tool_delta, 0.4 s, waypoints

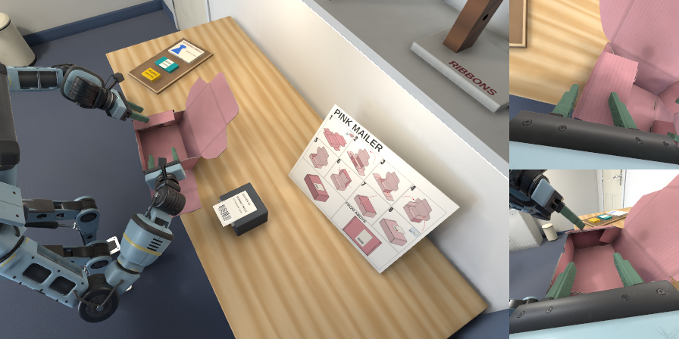R -302 840 596, -29 23 93, 94 -11 32, 66. L -400 827 766, 57 78 27, 53 -9 -85, 54. Base. Camera 1694, 0 84 54, 100 0 0

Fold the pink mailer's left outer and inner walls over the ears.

R501524498500500512540 L497499504500498501501 B500500500
